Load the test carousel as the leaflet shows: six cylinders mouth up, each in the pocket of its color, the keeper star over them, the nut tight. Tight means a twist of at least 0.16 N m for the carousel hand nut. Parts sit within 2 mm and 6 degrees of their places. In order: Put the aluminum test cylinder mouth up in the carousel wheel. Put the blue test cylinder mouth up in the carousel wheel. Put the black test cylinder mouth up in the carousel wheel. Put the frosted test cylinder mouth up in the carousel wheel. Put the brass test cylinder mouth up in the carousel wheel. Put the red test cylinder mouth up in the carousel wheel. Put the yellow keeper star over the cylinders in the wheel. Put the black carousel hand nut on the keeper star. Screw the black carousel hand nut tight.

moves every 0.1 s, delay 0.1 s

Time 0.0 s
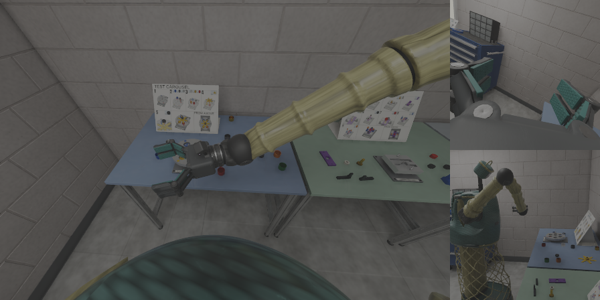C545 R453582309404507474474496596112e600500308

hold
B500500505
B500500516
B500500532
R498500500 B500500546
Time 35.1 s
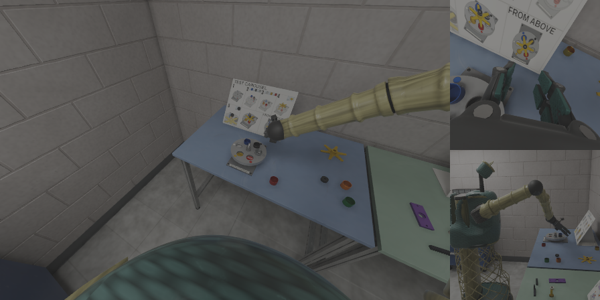C545 R567640416522567570595500470048e618522312

R554504507e528507482
R553505509501500500500e526509484
R553506513502500500500e522511487
R548506519
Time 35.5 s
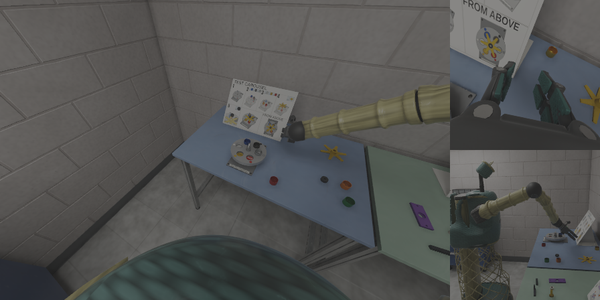C545 R591643420522566572596500471048e630525305

R542506524501500499500
R534506529
R528506533
R524505536
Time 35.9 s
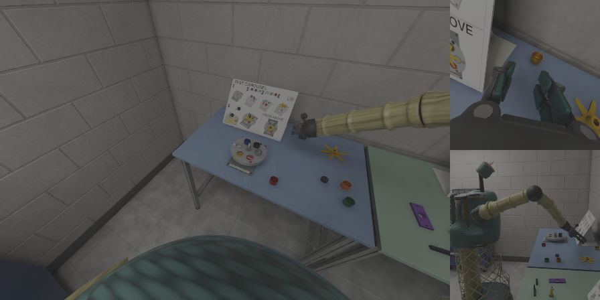C545 R609646431522565572596500471048e634530304

R521506537
R520505539
R520505539e477512523
R518505534
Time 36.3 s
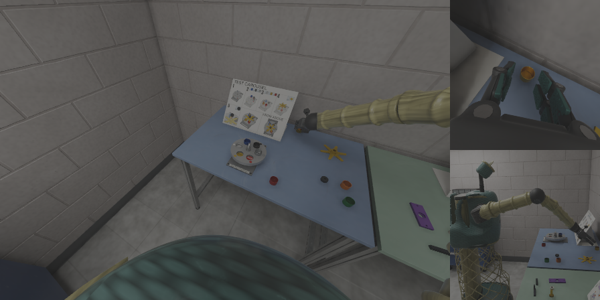C545 R619648448522565572596500471048e628536312

R513504527
R508502518
hold
R499499501
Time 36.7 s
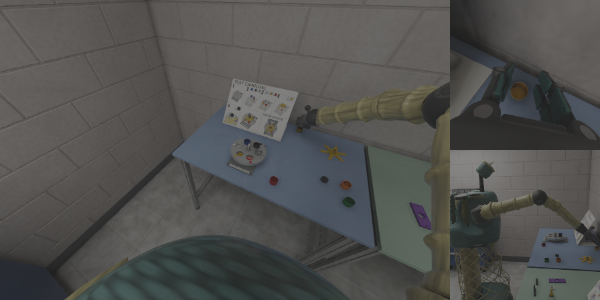C545 R624650458522565572596500471048e620540319

R499499500500500500500
hold
hold
R499507500500500500506
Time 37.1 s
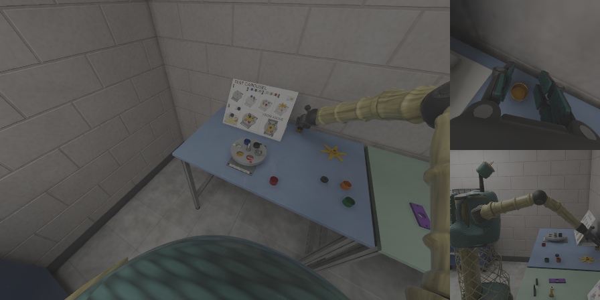C545 R624650458522565572596500471048e620540320

R499514500
R499517500
R500513500
R499508499
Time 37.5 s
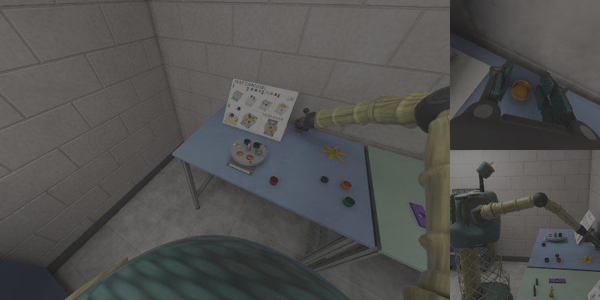C545 R624656458522566572596500471054e621546321

hold
R500499500
hold
R500499500500500500472
hold
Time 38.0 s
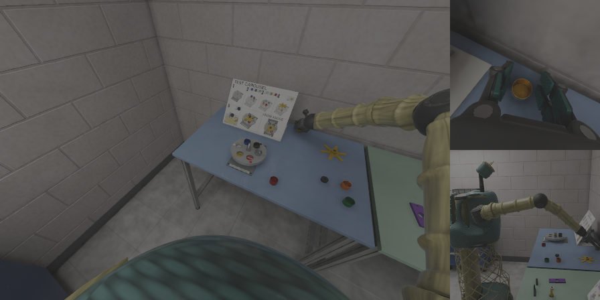C545 R624657458522565572596500471054e621546321

hold
hold
R499499498
R494494490
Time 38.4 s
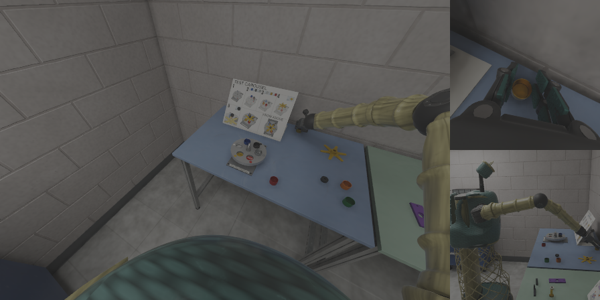C545 R624657458522565572596500471038e621546321

R489487480
R482479469
R478476460e518470475
R475474457e516467473
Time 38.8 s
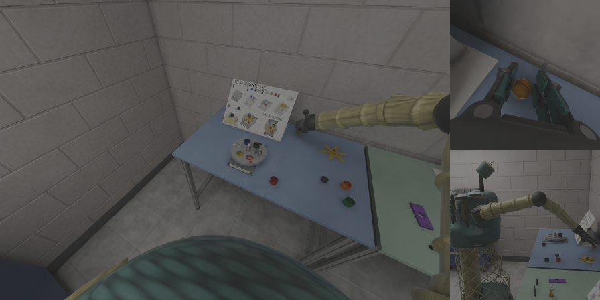C545 R620652450522565573596500471037e627540315

R473475457e513469475
R470476459e508471478
R466478461499499500500e504473481
R460481465499495500500e501476484
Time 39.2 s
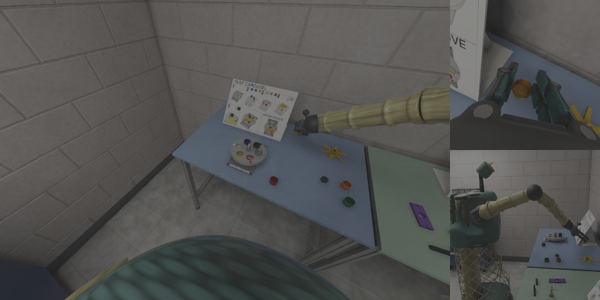C545 R608641431522565573596500471037e633527303

R455484469498491500500
R451488474498487500500
R448491479497484500500
R446494482497484500500
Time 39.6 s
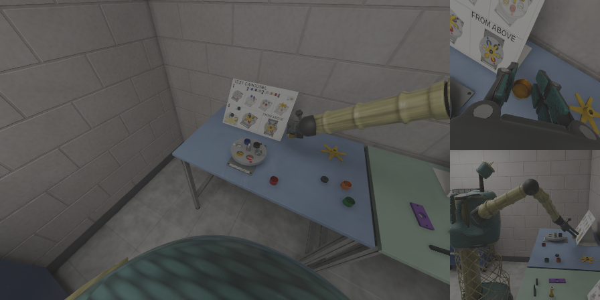C545 R587633416511566574599499486038e632516297

R444496484498484500500
R444495485498483500500
R444495484497483500500e481486507
R444496484497484500500e478485508
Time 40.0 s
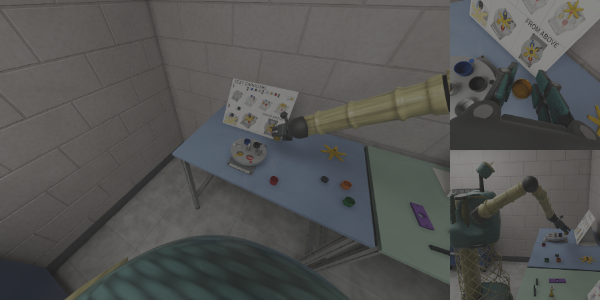C545 R566631410496568573600499507038e629513298

R443496484498484500500e478487509
R444496484498483500500
R446496484498483500500
R446498485498484500500
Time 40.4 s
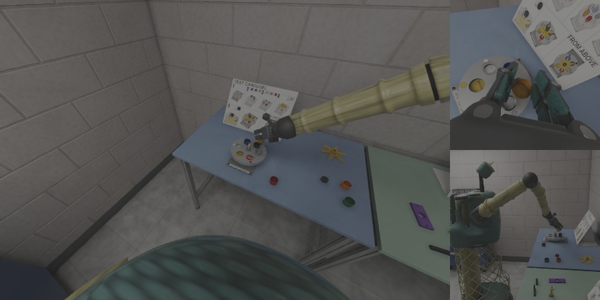C545 R542629403479571567595499531038e619507302

R447503485497485500500
R458516488496490499500
R472527492496495498500
R486530496496498498500
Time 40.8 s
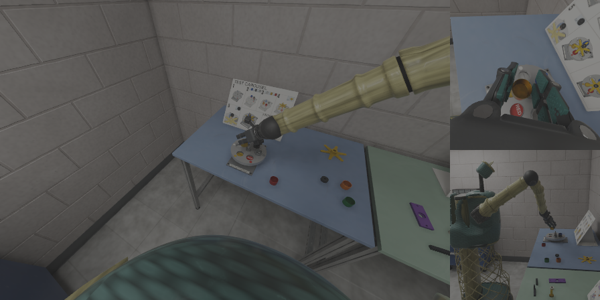C545 R520632397467574559587500549038e607505309

R496526499497500498500
R501514500498501499500
R500505499
R500500499
